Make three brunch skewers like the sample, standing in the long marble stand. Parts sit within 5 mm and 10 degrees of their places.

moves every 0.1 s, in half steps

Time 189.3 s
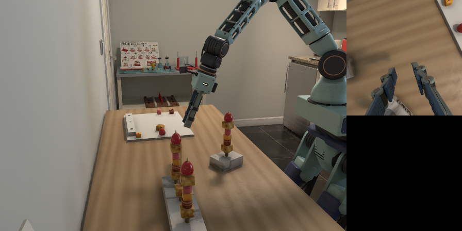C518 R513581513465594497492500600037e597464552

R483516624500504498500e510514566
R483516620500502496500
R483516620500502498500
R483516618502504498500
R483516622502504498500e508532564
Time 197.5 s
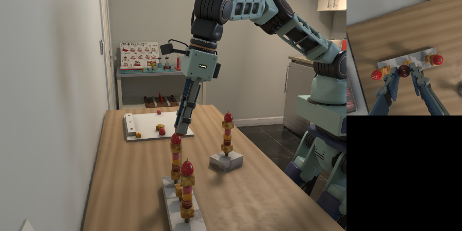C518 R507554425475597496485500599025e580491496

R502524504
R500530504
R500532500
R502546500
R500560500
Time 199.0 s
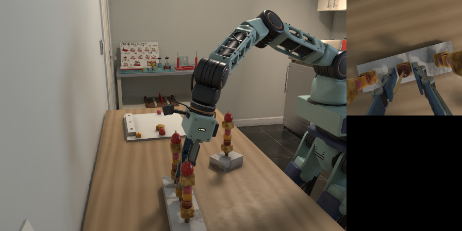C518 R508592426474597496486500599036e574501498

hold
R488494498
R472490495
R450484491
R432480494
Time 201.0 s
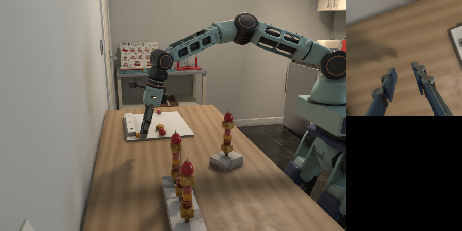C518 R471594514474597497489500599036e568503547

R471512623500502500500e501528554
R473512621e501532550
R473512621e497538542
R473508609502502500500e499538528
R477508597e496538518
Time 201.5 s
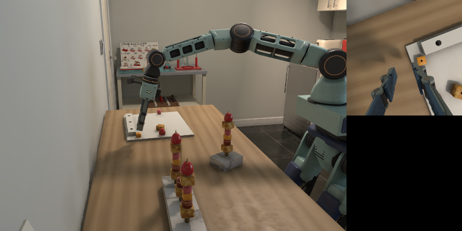C518 R464597546475597497490500599036e568512559

R484506568e496532512
R489504542e500518504
R494502518e500506500
R498500506
hold
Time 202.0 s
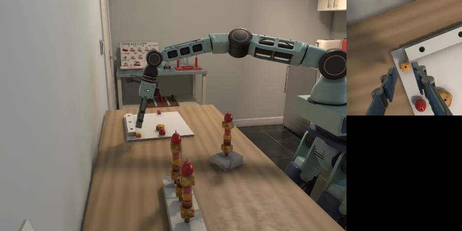C518 R462598554475597497490500600036e567517561

hold
R498510500
R498522500
R498536500
R498544500
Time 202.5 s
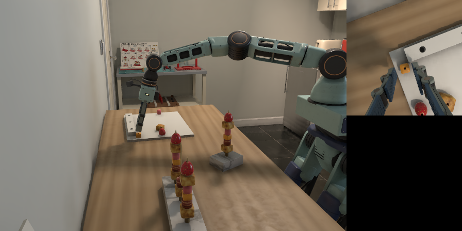C518 R462604554475597498490500600036e566519560

R498540500
R500528502
R500514502
hold
hold
R500498500500500500483
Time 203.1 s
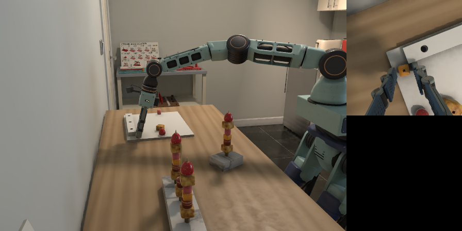C518 R462609554474597498490500600036e566523560

hold
hold
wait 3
R500500500500500500496
hold
hold
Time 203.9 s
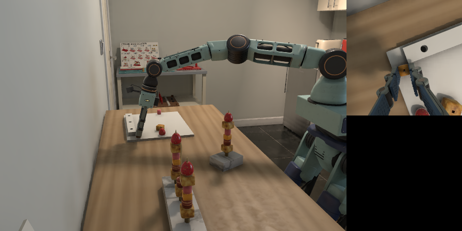C518 R462608554475597498490500600022e566523560

R500488500
R500470498
R504440492
R511420476
R522422441e520432501
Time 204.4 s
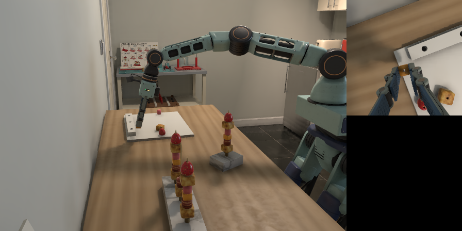C518 R463595551474596498491500600022e567514560

R533438407
R539448387500498500500
R543450383
R541454389
R541454391498498498500e509458466
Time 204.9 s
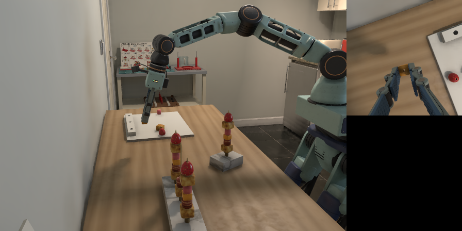C518 R474581520473596498490499599022e572495554

R541452387e509464462
R541452389500498498500e509466452
R541452385e509468446
R541454387e509472446
R539454387500498500500
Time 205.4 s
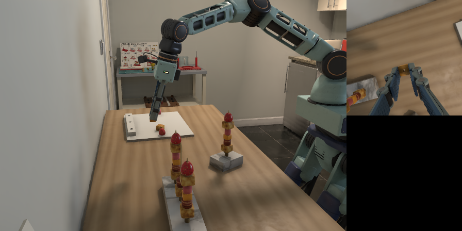C518 R485568489474597497488499599022e575486541

R541456387
R541458385498498500500
R541464385
R541468383e502504432
R541474383500498500500e502510428
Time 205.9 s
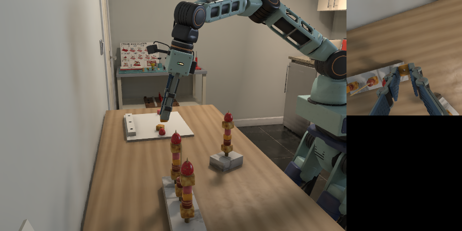C518 R496557458474597497487500599022e577483523

R543480379e504516420
R543484381500498500500e508520418
R539492391e508524420
R531496407e510524430
R522498435e509520450
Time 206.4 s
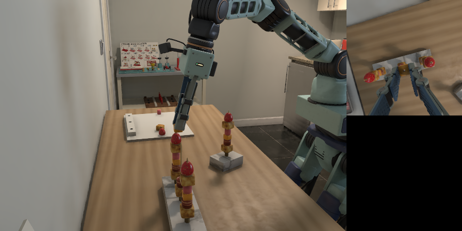C518 R507554429475597497486500599022e579489501

R513498462
R504500484
R500500496
R500500500
hold
R500502500
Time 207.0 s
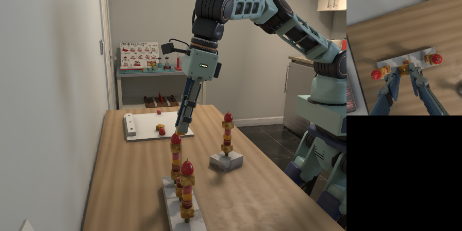C518 R508554425474597496486500599022e580490497

R500510500
R502520502
R502528500
R500532500
R500538500
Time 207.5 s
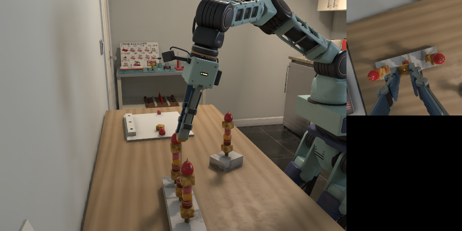C518 R508560425474597497486500599022e579491498

R500548502
R500566500
R500582500
R500584498
R502574500e486526504
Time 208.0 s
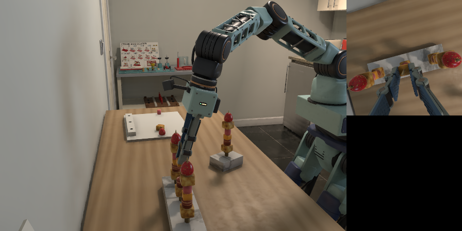C518 R508578426474597497486499599022e576496498

R502548500
R500528500498498500511
R500512500
R500504502500500500500
hold
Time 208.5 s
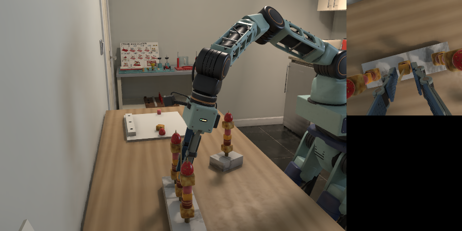C518 R508586426474597496485500599033e575499499

hold
hold
R510496502
R526490503
R552482509
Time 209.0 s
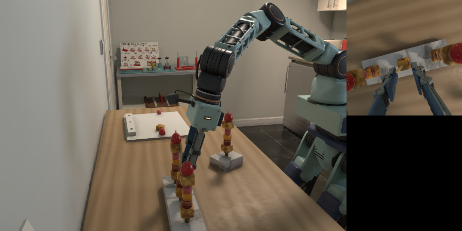C518 R512585426474597496485500599033e575496500

R569476520
R554478557500502500500e520434557
R523486595500504500500e516440578
R495494618500506500500e514450584
R481498621500506500500e512462580
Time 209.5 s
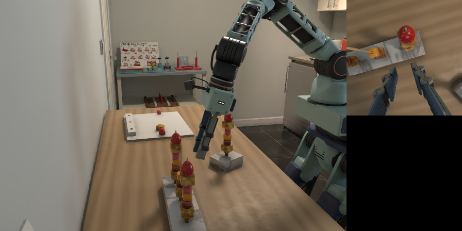C518 R520580447472596496488501599033e581479516

R475502623500506502500e512470578
R473504623500506502500e514474574
R473504621502506502500e516478568
R473504619502506502500e518482564
R475506621500506502500e518486564
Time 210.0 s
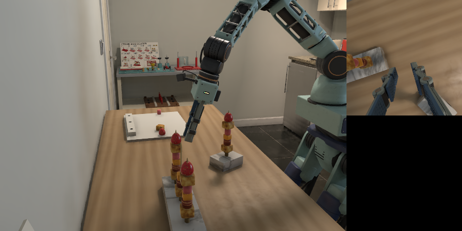C518 R512582480469595498494500600033e586472536

R475508623500506502500e518488562
R475510619500506502500e516494558
R473512619502508502500e516498556
R475512619502506502500e513502554
R473512621500506502500e514504556
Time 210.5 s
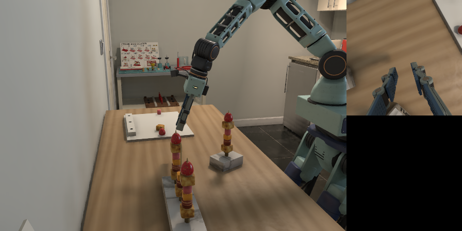C518 R506584513467595500499500600033e590470552

R473514621500506502500e512508558
R473514621500506504500e512514556
R475514617500506504500e511516554
R475512617500506504500e509520554
R475512617502506504500e507524554
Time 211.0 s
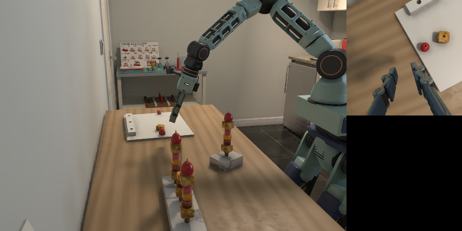C518 R499588546465594501505501600033e593474568

R473514621502506504500
R473514617500506502500
R473514617500506502500
R475514619502506504500e507540550
R475512617502506504500e507544550
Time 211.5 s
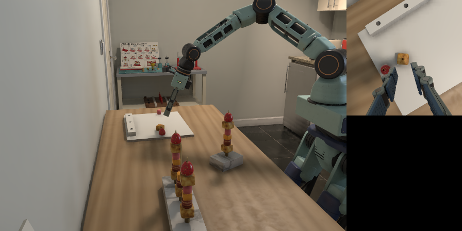C518 R492592578463593504510500599033e595484583

R473512621500508504500
R473514623500508504500
R473514619502506504500
R473512617502506504500
R473512617502506504500e493568530
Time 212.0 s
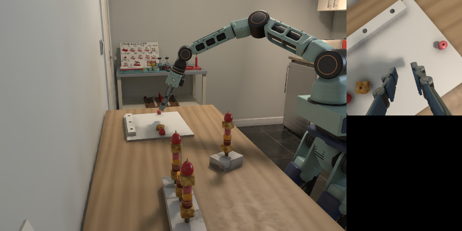C518 R485595611461592506516501599033e595500594

R473512619502506506500
R477512607502506504500
R478510589502504504500
R484508560502504504500
R491504536
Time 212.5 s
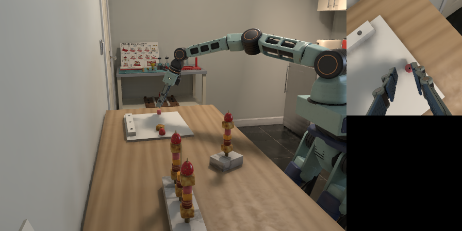C518 R480599634459591507520501598033e589518597

R494500516
hold
hold
hold
R500506500
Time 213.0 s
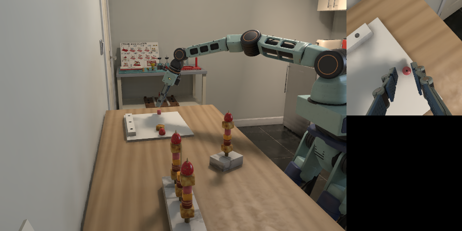C518 R480599636458591508520500598033e589520596

R502518502
R502534500
R502544500
R500540500
R500526502
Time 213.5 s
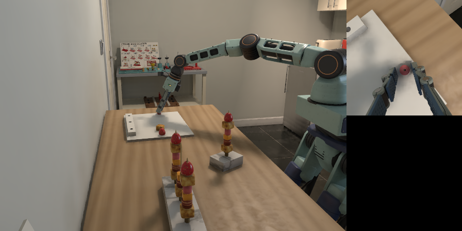C518 R480607636458591508520500598033e588524596

R500512500
hold
hold
R500498500500500500485
hold
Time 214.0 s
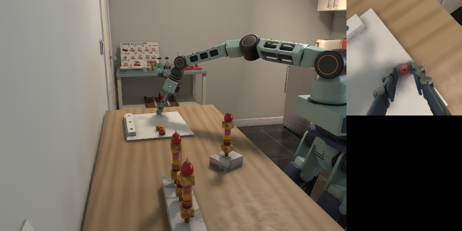C518 R480608636458591508520500598029e588525596

hold
hold
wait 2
R500488500500500500496
R500472498
R502446492
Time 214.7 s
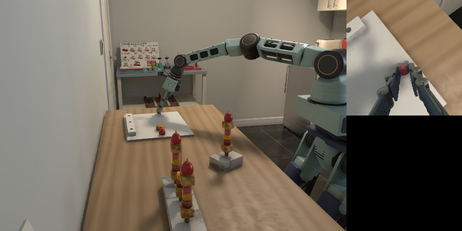C518 R480605636458591508520500598021e588523596

R503428480e516448504
R508432444500496500500e526430505
R515450406500494498500e532414497
R517460384500494498500e528412487
R519466383498494498500
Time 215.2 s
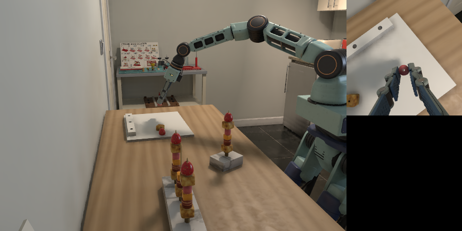C518 R482590617458590508517499598021e595502596

R517472384498494498500
R517472380498494500500
R517470380498494500500e507442462
R517470380498494498500e505448460
R517470382500494498500e501452456
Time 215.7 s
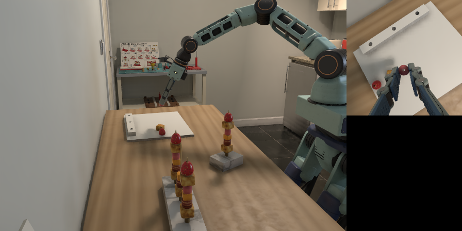C518 R487582585457590505512500599021e598484586

R515470380500494498500
R517470382498494498500
R517468380498492498500
R517470383500494500500e501466450
R517470382500494500500
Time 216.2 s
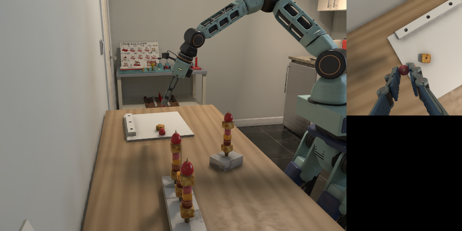C518 R491573553457590503507500600021e598472571

R517470380500494498500
R517470382500494498500
R515470382498494500500e495482452
R517470382498494500500e495486456
R517470382500494500500e493490452
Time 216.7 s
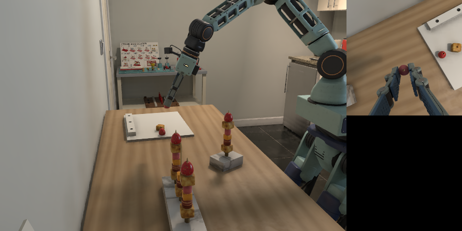C518 R496565520458591500501500600021e597466557

R515470382500494500500
R515472380500494500500
R517474380500492500500
R517476380498492500500e483504448
R515480382498494500500e479510449
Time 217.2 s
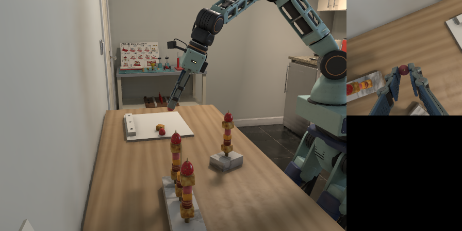C518 R500557487458591498495500600021e594465542

R517484380498494500500e476514443
R517488378500494500500e476518437
R517490376500494502500e476522433
R517494380500494502500e478528431
R517496380498494502500e480530427
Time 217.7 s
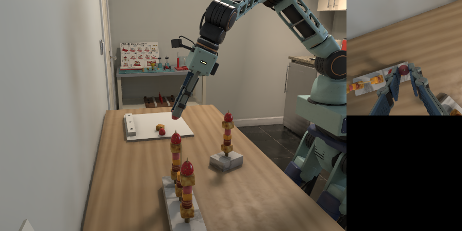C518 R505554454458591496490500600021e587471524

R515496380498494500500e482534422
R515500390498494500500e486534424
R512502410500494502500e492532436
R508500438e495524454
R505498462
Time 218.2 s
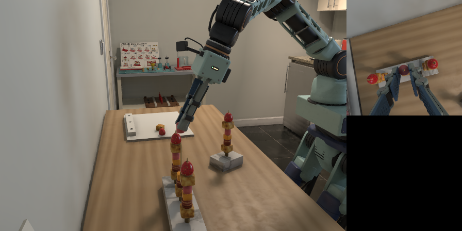C518 R508554428458591494486499599021e584480506

R502498482
hold
hold
R500500502
R500502502
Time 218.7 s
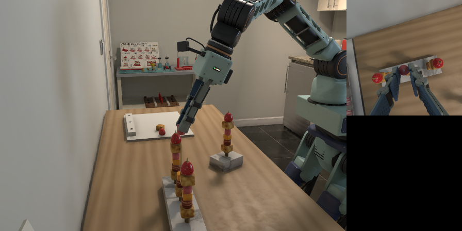C518 R509554425458590494485500599021e584480504

R500510500
R498520500
R500526500
R500528500
R500532500
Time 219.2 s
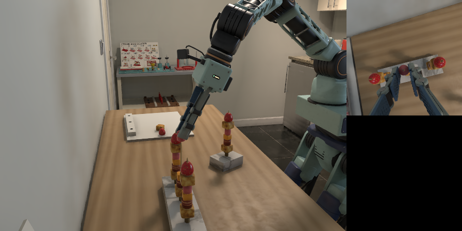C518 R509559425458590494486500599021e583481504

R500538500
R500556500
R500572500
R500574500e484526496
R502562500
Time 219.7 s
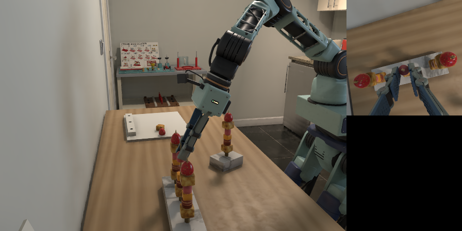C518 R509575425458591494486500599021e580486503

R500542500
R502526500500500498511
R500512500
hold
R500500500
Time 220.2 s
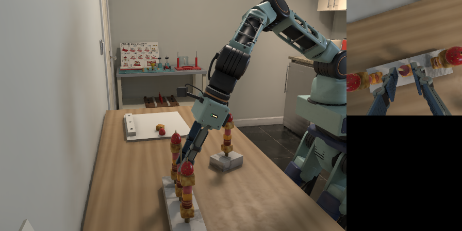C518 R508581426458591494486500599032e579489502

hold
hold
R514496502
R530490505500500500512
R554478513
R569474526
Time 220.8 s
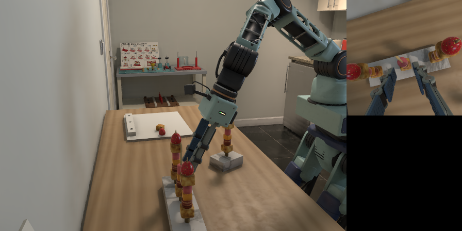C518 R515579427458591494485500599043e582483504

R548478563500506498500e525446549
R511488602500510496500e516456568
R479498623502512494500e508468574
R469504627502514494500e504478572
R467510621500514494500
